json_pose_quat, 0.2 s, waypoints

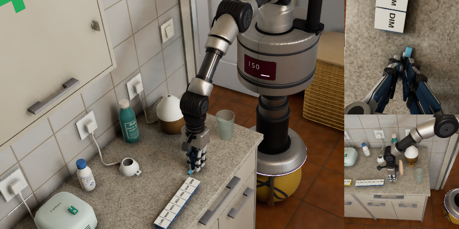R 677 30 25, 7 0 -100, -1 -100 0, 11. Camera 1495 678 1117, -58 -52 -63, -59 80 -11
{"arm": {"position": [0.677, 0.030, 0.025], "rotation": [0.000, 0.999, -0.003, 0.035], "gripper": 0.011}}

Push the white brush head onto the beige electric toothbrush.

{"arm": {"position": [0.677, 0.029, 0.036], "rotation": [0.011, 0.999, -0.012, 0.043], "gripper": 0.000}}
